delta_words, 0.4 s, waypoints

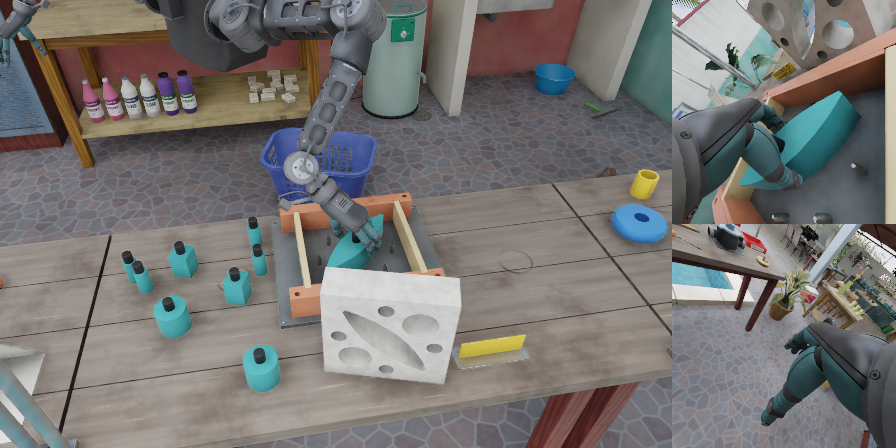R -1017 658 1582, 0 100 0, -72 0 -70, 96, tips 15 -12 123, 21 106 124, 4 106 125, -13 107 122. L 33 811 850, 25 96 10, -79 14 60, 76, tips 15 -1 125, 24 -92 125, 6 -92 125, -10 -41 66. Base. Camera 1721, -1 66 75, 100 2 0

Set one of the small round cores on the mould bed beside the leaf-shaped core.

R right 0t500500500 L left 21 up 62 near 4 tipnear 1 ccw 1 tipleft 2 close 27t500487500i500513500m500512500r500500499 B500500500
